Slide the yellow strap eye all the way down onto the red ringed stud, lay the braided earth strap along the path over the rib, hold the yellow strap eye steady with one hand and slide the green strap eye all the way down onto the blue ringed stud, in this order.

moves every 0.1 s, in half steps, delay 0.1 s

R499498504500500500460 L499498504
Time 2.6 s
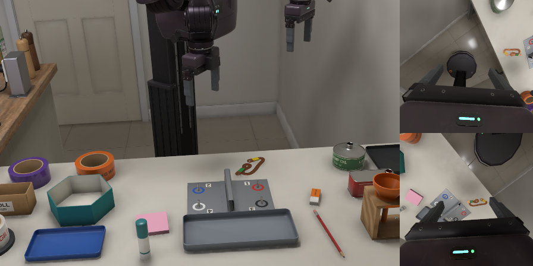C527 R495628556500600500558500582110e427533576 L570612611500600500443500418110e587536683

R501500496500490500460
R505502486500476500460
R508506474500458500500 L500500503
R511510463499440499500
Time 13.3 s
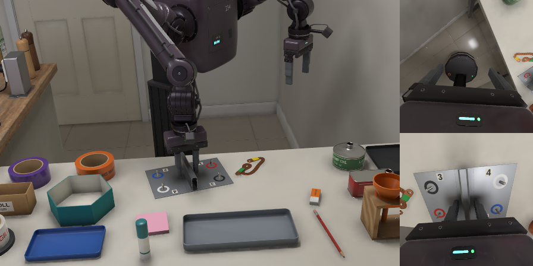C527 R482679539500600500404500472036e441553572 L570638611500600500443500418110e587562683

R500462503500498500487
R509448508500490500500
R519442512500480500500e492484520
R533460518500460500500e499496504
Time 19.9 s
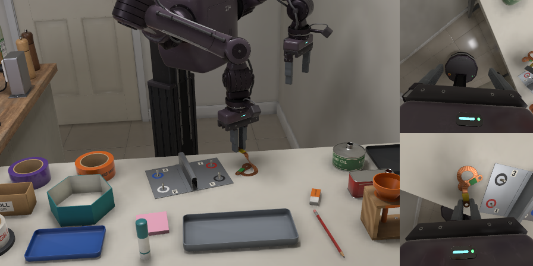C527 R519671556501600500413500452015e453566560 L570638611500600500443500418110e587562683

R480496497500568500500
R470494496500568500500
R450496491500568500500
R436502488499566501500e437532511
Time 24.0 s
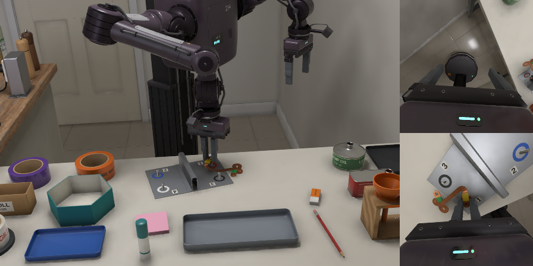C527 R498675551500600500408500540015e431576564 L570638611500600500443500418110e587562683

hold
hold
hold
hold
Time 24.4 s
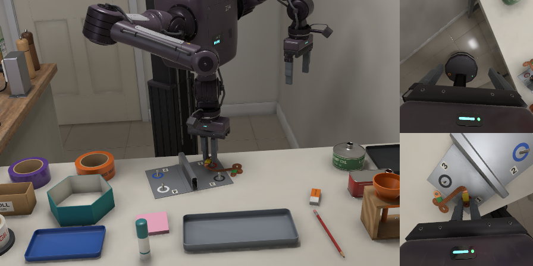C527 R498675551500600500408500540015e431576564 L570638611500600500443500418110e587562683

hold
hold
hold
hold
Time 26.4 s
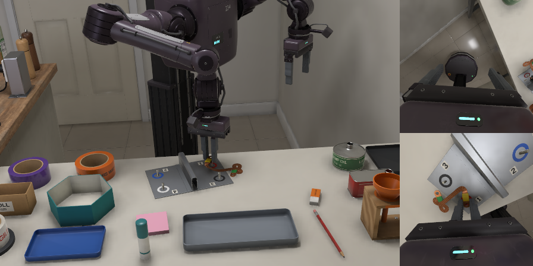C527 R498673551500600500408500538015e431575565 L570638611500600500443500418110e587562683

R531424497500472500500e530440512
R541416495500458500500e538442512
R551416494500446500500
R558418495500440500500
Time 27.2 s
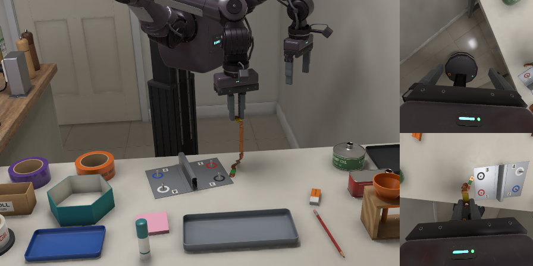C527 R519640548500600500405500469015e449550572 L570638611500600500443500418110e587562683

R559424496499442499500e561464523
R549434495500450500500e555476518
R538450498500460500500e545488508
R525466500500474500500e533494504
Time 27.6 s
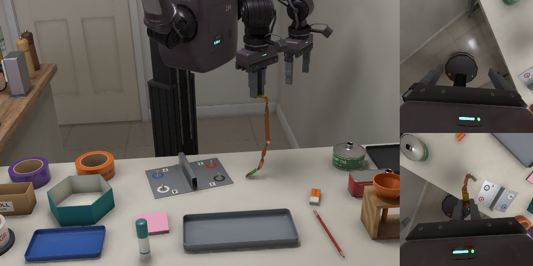C527 R532624547500600500427500432015e462542577 L570638611500600500443500418110e587562683

R514478500500484500500
hold
R500496503
hold
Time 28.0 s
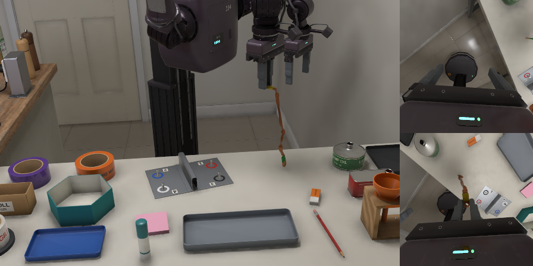C527 R536619546500600500438500422015e466540578 L570638611500600500443500418110e587562683

hold
hold
hold
hold
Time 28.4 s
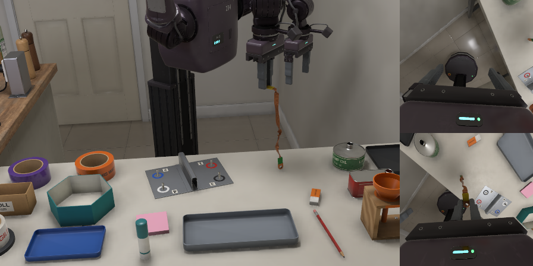C527 R536619546500600500437500422015e466540578 L570638611500600500443500418110e587562683

hold
hold
hold
hold
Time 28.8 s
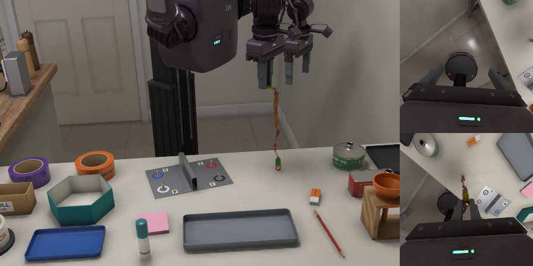C527 R536619546500600500437500422015e466540578 L570638611500600500443500418110e587562683

hold
hold
hold
hold
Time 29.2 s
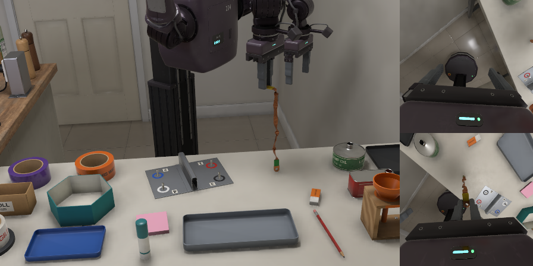C527 R536619546500600500437500422015e466540578 L570638611500600500443500418110e587562683

hold
hold
hold
hold
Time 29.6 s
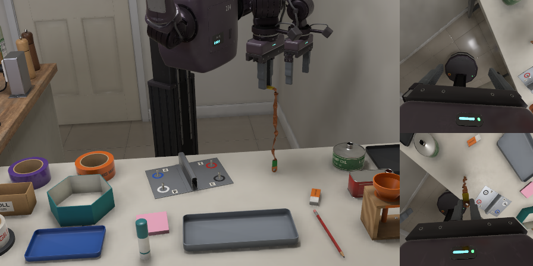C527 R536619546500600500437500422015e466540578 L570638611500600500443500418110e587562683

hold
hold
hold
hold
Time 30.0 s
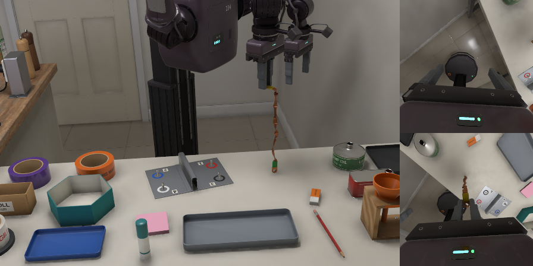C527 R536619546500600500437500422015e466540578 L570638611500600500443500418110e587562683

hold
hold
hold
hold
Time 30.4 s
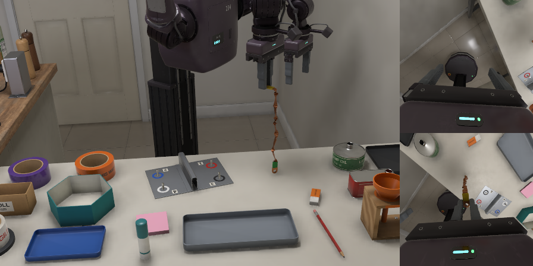C527 R536619546500600500437500422015e466540578 L570638611500600500443500418110e587562683

R492506506499502499500
R480516509499506499500
R465530513500512500500
R451542516500516500500
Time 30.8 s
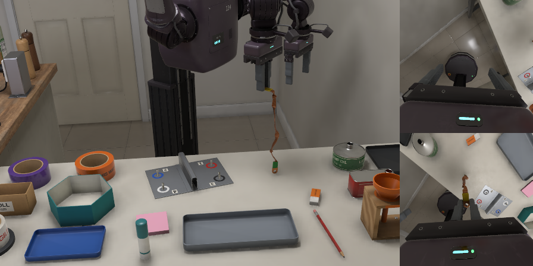C527 R534621546501600500436500423015e463542577 L570638611500600500443500418110e587562683

R444550518500518500500
R441552518500522500500
R444556515500530500500e453528491
R446560512500538500500e460526492
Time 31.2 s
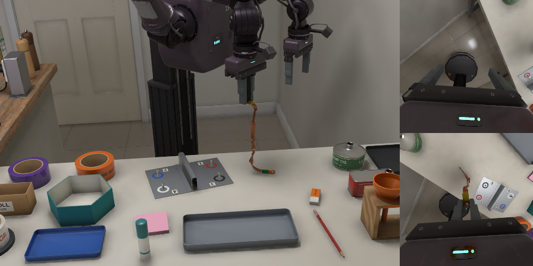C527 R523632550501600500425501434015e451548573 L570638611500600500443500418110e587562683

R451564511500550500500
R453568505500560500500
R452570501499564501500e474532489
R453570502499564501500e477526495
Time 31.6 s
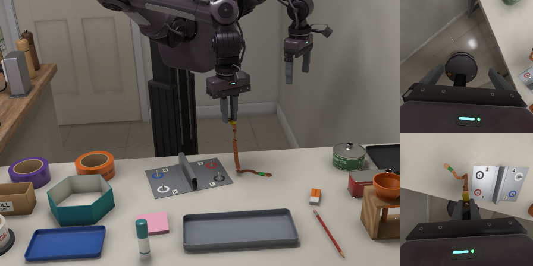C527 R511647551501600500406501466015e441557569 L570638611500600500443500418110e587562683

R460566503500560500500e476538488
R466562503500554500500
R472556503500544500500
R479552505500536500500
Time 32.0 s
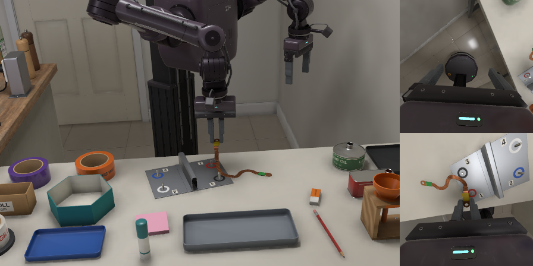C527 R503662551501600500401501512015e435565567 L570638611500600500443500418110e587562683

R485546504499530501500
R487538504499524501500
R490524504499516499500
R493514504499510499500
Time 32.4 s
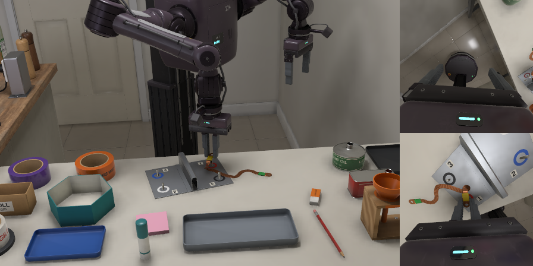C527 R499673551500600500406500535015e433572565 L570638611500600500443500418110e587562683

R496504504500506500500
R497500503
hold
hold
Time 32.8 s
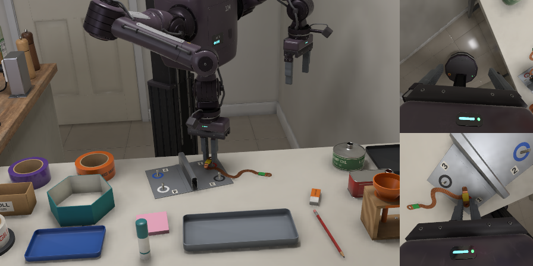C527 R498675551500600500409500540015e432573565 L570638611500600500443500418110e587562683

R493496493500502500500
R486496483500508500500
R480496472500512500500
R476496468499518499500
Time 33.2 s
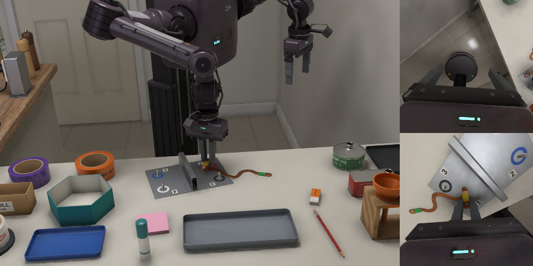C527 R496675548500600500410500544015e432573565 L570638611500600500443500418110e587562683

R474494483497526500500
R477492503499534501500
R492492523500536500500
R508494535500530500500
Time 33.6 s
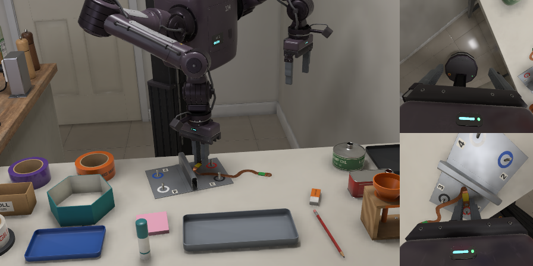C527 R492674545500600499422501563015e429571568 L570638611500600500443500418110e587562683

R520498531501522501500
R524502524501514501500
R520502514500508500500e514514486
R513500510500504500500e517496491
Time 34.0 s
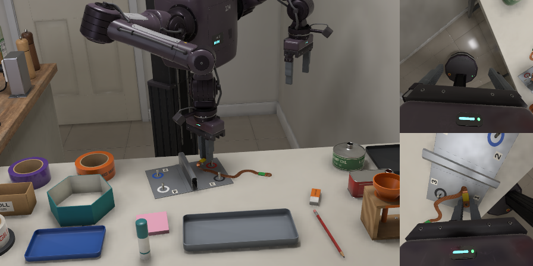C527 R496674551500600500433500574015e429576566 L570638611500600500443500418110e587562683

R506496508
hold
hold
hold
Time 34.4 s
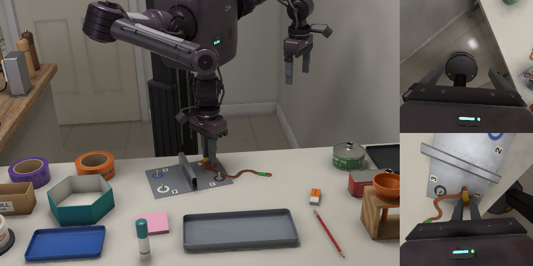C527 R497674552500600500433500575015e431575565 L570638611500600500443500418110e587562683

hold
R503500506
R504502507
R502506507
R500508506
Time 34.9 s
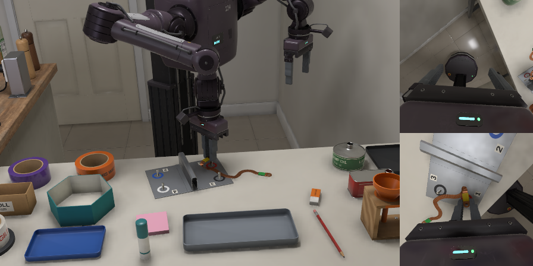C527 R498675552500600500433500574015e432575564 L570638611500600500443500418110e587562683

R500508503
R499508501
R497498503
hold
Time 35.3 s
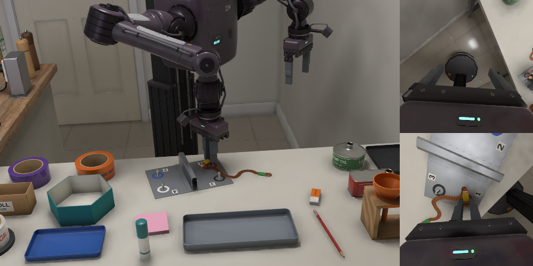C527 R498676553500600500433500574015e432576564 L570638611500600500443500418110e587562683

R499498501
hold
hold
hold
hold
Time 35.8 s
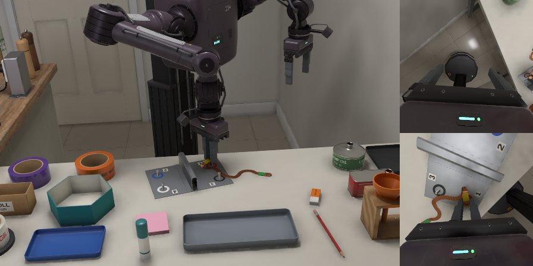C527 R498676553500600500433500574015e432576564 L570638611500600500443500418110e587562683

R496498501
R494498500
R496500501
R499504501
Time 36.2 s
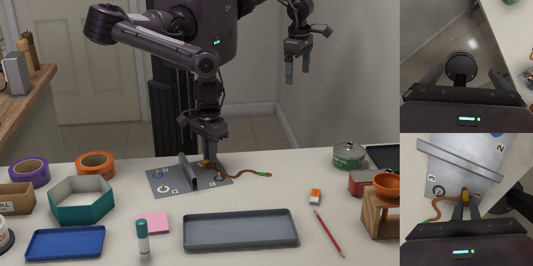C527 R498676552500600500433500574015e432576564 L570638611500600500443500418110e587562683

R499508501
R497510503
R497510503
R497508503
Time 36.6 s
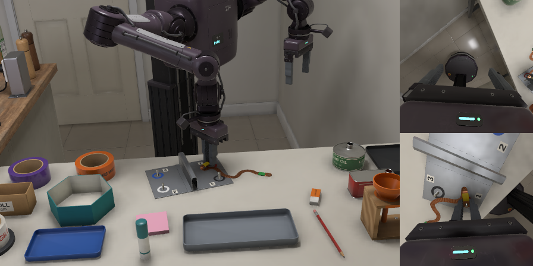C527 R498679552500600500433500575015e432577564 L570638611500600500443500418110e587562683

R499508501
R499510504
R499510504
R499508504
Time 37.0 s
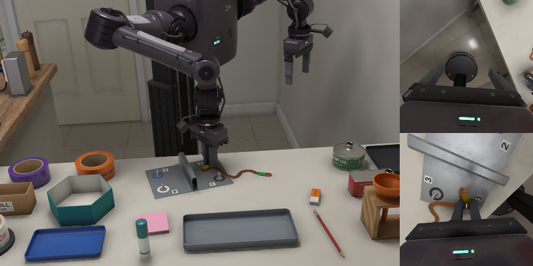C527 R498681552500600499433500575015e433579563 L570638611500600500443500418110e587562683

R497498503
hold
hold
R499498504
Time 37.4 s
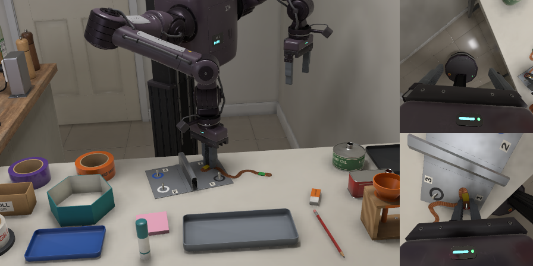C527 R498681552500600500433500574015e432579563 L570638611500600500443500418110e587562683

hold
hold
R499500504500500500510
R499500504500500500508
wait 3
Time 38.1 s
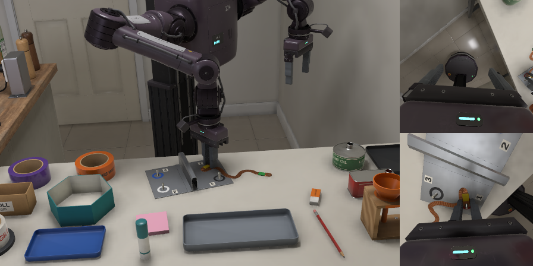C527 R498681552500600499433500575023e433579563 L570638611500600500443500418110e587562683

hold
R499492501
R497474503
R501460501500494500500
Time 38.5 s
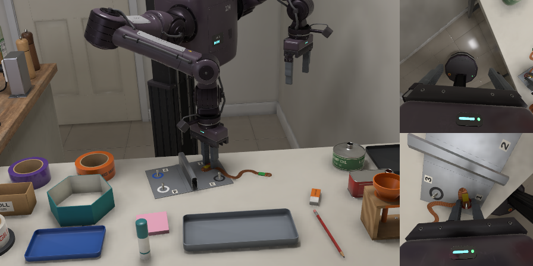C527 R498680552500600500433500575023e432579563 L570638611500600500443500418110e587562683

R511456497500476500500
R523464494500458500500
R527484493500442500500
R531498491500432500500
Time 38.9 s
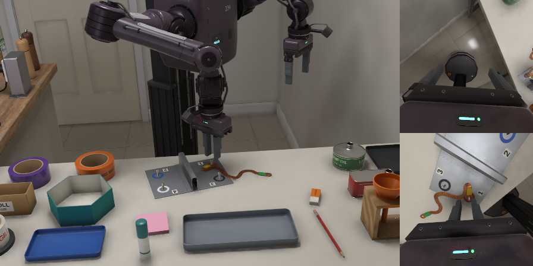C527 R501672551500600500421500562023e434574564 L570638611500600500443500418110e587562683

R535500490500430500500
R537500491500430500500
R537502491500430497500
R534502491500430497500
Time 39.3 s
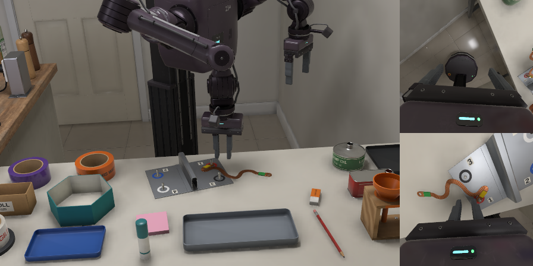C527 R508672549499600500401499512023e445567562 L570638611500600500443500418110e587562683

R532502490500430500500
R535502490500430500500
R535502490499430499500
R535502490499430499500
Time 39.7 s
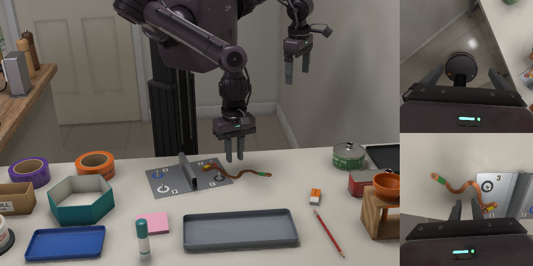C527 R517673546500600500409500459023e456562562 L570638611500600500443500418110e587562683

R535500490500430500500
R534502491500430500500e544500498
R534502491500430500500e538508495
R535506490501438499500e540512494
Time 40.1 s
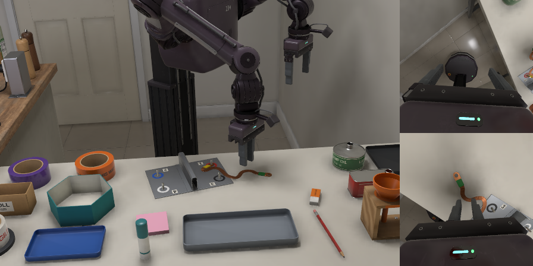C527 R525674543499600500444500417023e466560562 L570638611500600500443500418110e587562683

R541512487500458497500e544518492
R542516488499478499500e548520494
R535514492e544518495
R524510495500498500500
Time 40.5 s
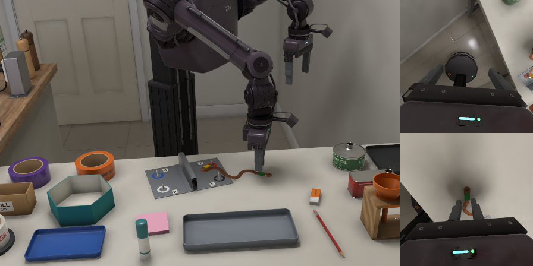C527 R534677540500600500475500403023e475562561 L570638611500600500443500418110e587562683

R510504498
hold
hold
hold
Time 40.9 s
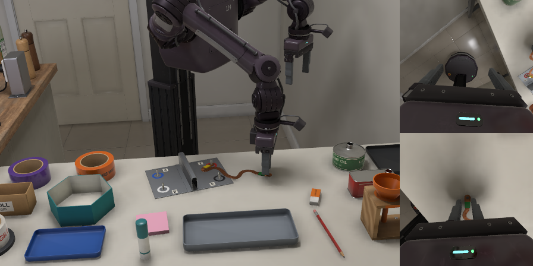C527 R537679539500600501476500403023e479564561 L570638611500600500443500418110e587562683

hold
R499502501499506499500
R499504499497510500500
R499506499499510501500
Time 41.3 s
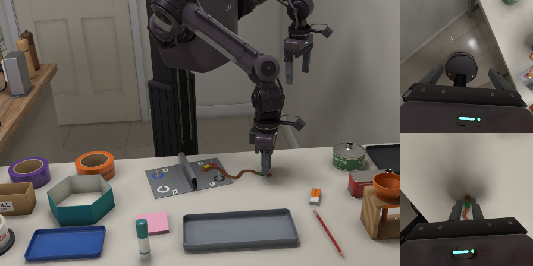C527 R537679539500600500474500403023e478564561 L570638611500600500443500418110e587562683

R499508499500508500500
R499508501
R499508501
R497508503
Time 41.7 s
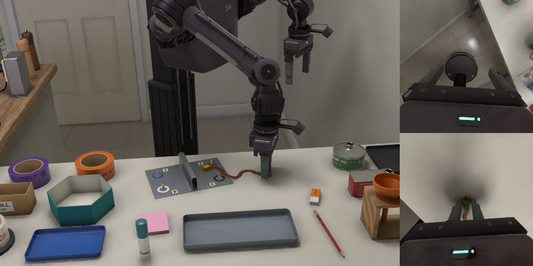C527 R537681538500600500469500405023e479566560 L570638611500600500443500418110e587562683

R499508504
R500498503
hold
R499498501
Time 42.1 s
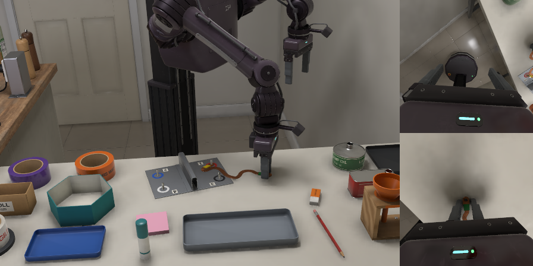C527 R537682538500600500469500405023e479566560 L570638611500600500443500418110e587562683

hold
hold
hold
hold
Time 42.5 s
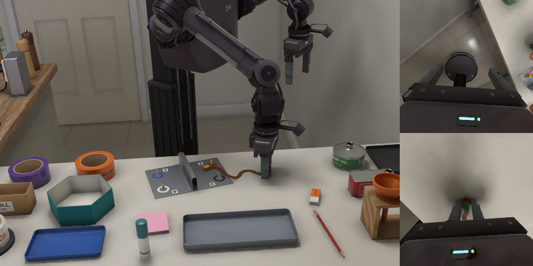C527 R537682538500600500469500405023e479566560 L570638611500600500443500418110e587562683

R499500504500502500477
hold
hold
hold
hold
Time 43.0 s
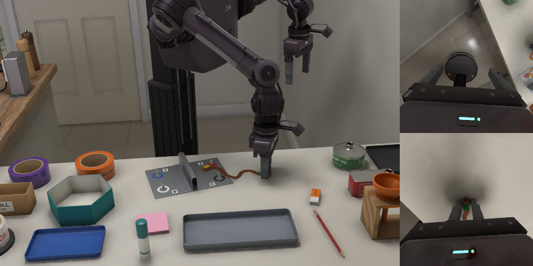C527 R537682538500600500468500405022e479566560 L570638611500600500443500418110e587562683

hold
R499500501
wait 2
R494490500500510500500 L483504486492512506460e499498499
R490476499500520500500 L466508467483526512460e500498503
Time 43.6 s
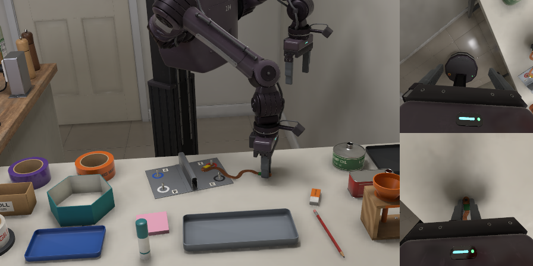C527 R537682538500600500468500405015e479566560 L570638611500600500443500418110e587562683

R486462500499532499500 L450508448473540513460e507510501
R482450499497542500500 L435506434465552516500e520534497
R480446497500544500500 L430500429459554516460
R480448497501544501500 L431494430455552515460
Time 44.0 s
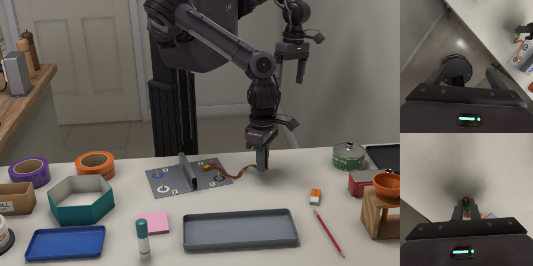C527 R534675537500600499446499416015e473564560 L559640599487598483422480441089e589564683

R479450496501546501500 L433486432451552511468
R480450497500546500500 L434478433449550506500
R479448499500546500500 L437470436448548502500e508526497
R477450497499544501500 L440464441445546499500e507522498
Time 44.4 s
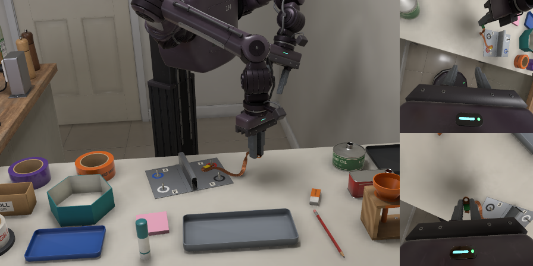C527 R529663536500600500420500440015e464561561 L544638583468586459410460486042e593572682

R475454498499544501500 L444458446442542497500
R472458500500546500500 L448454450441540495500
R463460501500546500500 L453452457439536491500
R455464501501544501500e468488513 L459458465439534485500
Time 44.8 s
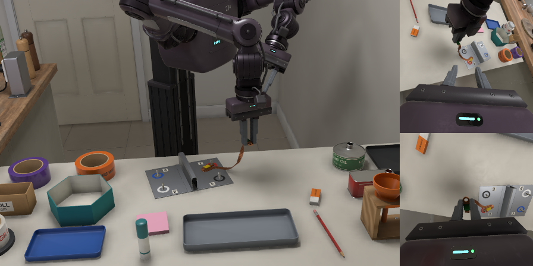C527 R524653535501600499404500471015e457560563 L531629570453565440412467533042e594577682

R448470502501544501500e466478520 L471486481449536472500
R442474505500544500500e462478525 L482516496457536458500
R439478505500544500500e459480527 L486528503460534452500
R436480505499544501500e464480532 L485530504461534454500
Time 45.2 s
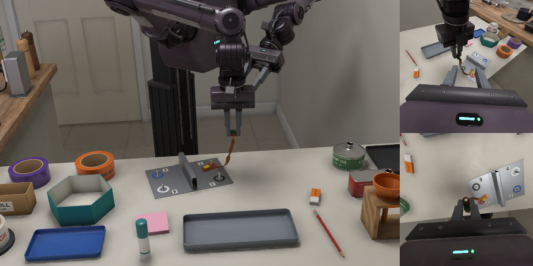C527 R513647535501600500400501506015e446557567 L525626565446550432423504564042e594579681

R436480505499544501500e467476534 L489530503461534454500e484484485
R438478504501544501500e465482533 L489532503463536452500
R438478504501544501500e468482533 L486530503463536452500
R436480505500544500500e467486534 L487530502463534452500
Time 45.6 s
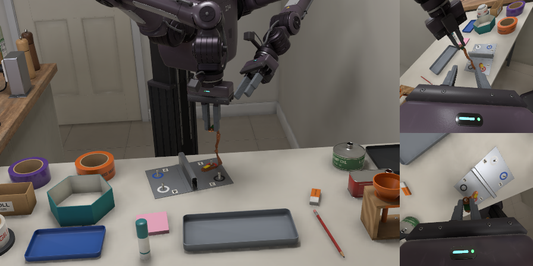C527 R499642535500600500408501540015e436553575 L521633565446550432452548573042e591575678

R436480505500544500500e464494532 L489530503461534451500
R436482505500544500500e471490533 L487532504461534451500
R438486504499542501500e479482538 L486530503463534452500
R436492502499540501500e479492533 L486530503463536452500
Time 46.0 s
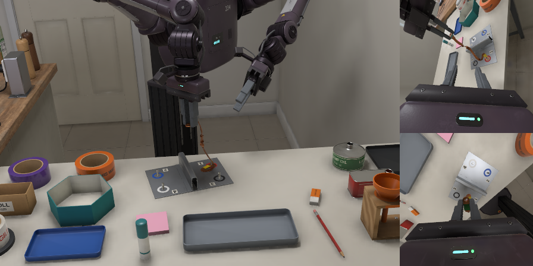C527 R484639536501600500427501569015e427551583 L519641565447550432496579561042e586571674

R436500502501534501500e473504524 L489530503463536452500
R435508501500530500500e475506520 L487530502461534454500e483506478
R436514499500528500500 L486530503461534454500e497526483
R438514501500528500500 L487532504463534452500e504534487
